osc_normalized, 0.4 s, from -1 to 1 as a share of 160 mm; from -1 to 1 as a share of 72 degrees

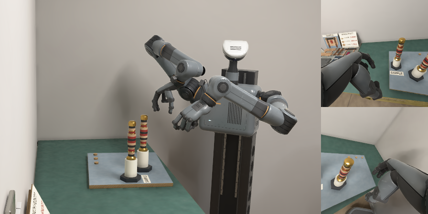R 424 -209 284, 0 0 -100, -24 -97 0, 61, tips 17 8 124, 27 85 125, 6 85 125, -13 40 67. L 634 -23 258, -28 -33 -90, -89 44 11, 25, tips 18 -18 108, 26 -74 109, 6 -44 75, -13 -40 66. Camera 2174 550 648, -90 -40 -18, -41 91 4

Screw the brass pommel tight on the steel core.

done
